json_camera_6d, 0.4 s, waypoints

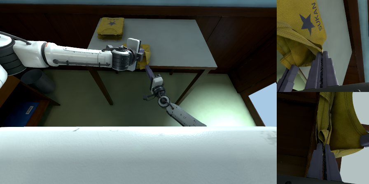R 55 -156 657, -32 -82 48, -1 -51 -86, 4. L 18 -228 574, 32 -45 83, 18 -84 -52, 2. Base. Head 0 60. Camera 1256, 0 -50 -87
{"right": {"position": [0.055, -0.156, 0.657], "rotation": [-0.949, 0.275, -0.155, -0.006, -0.506, -0.863], "gripper": 0.004}, "left": {"position": [0.018, -0.228, 0.574], "rotation": [-0.931, -0.315, 0.183, 0.181, -0.835, -0.519], "gripper": 0.002}, "base": [0.000, 0.000, 0.000], "head": [-0.002, 1.050]}

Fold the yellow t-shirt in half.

{"right": {"position": [0.057, -0.158, 0.654], "rotation": [-0.943, 0.298, -0.148, -0.024, -0.506, -0.862], "gripper": 0.000}, "left": {"position": [0.016, -0.230, 0.571], "rotation": [-0.925, -0.327, 0.194, 0.189, -0.837, -0.513], "gripper": 0.000}, "base": [0.000, 0.000, 0.000], "head": [-0.013, 1.043]}
